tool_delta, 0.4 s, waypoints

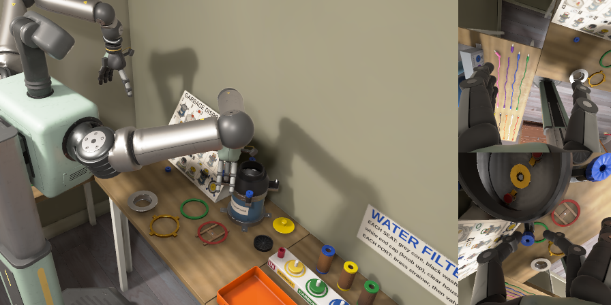R 66 1003 1200, -1 100 2, -8 1 -100, 35, tips 0 -30 146, 23 102 129, 0 22 146, -23 103 129. L -377 854 1518, 0 100 -1, 76 0 -65, 126, tips 0 76 145, 23 -74 147, 0 -74 147, -23 -74 147. Base. Camera 1201, 4 60 80, 100 -7 0

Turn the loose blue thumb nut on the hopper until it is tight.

R506508500499500500485t500515496i500500500m500500500r500500500 L499499499500500500500 B500500500
